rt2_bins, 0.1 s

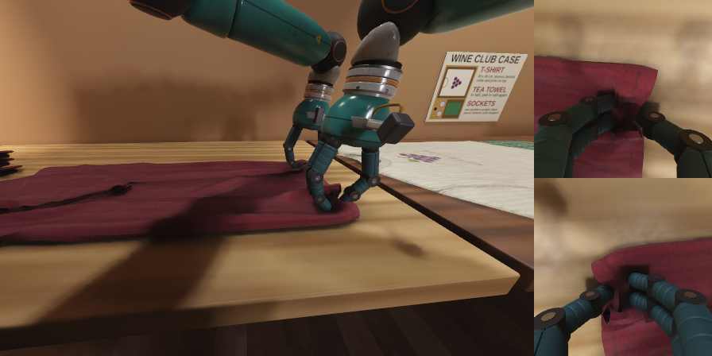R 450 -12 19, -4 14 -99, -33 93 15, 15, tips 0 -18 145, 12 14 147, -12 14 147. L 616 50 19, -5 14 -99, 34 -93 -15, 16, tips 0 18 145, 12 -15 147, -12 -15 147. Base. Head 15 22. Camera 185 24 153, 90 24 -37, 26 -97 0

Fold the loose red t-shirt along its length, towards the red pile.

0 128 129 128 130 128 130 239 128 128 128 128 127 128 128 127 128 128 129 127 129 129 128 242 128 127 128 128 129 128 128 129 128 128 128 128 128 128
